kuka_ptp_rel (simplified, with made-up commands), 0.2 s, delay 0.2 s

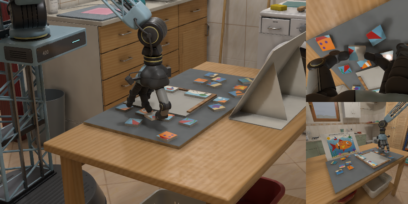R joints 43 48 37 101 -39 46 -133, 705 -182 57, -2 1 -100, -84 53 2, 39, tips 0 -33 158, 30 114 165, 0 30 160, -30 114 166. Torso joints 492. Camera 1407 -1544 667, -43 83 -35, 89 45 -3

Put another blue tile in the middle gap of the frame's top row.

PTP_REL {A1 -5.66, A2 -2.05, A3 -2.61, A4 2.47, A5 2.57, A6 -2.51, A7 13.35}
GRIP(24.9)
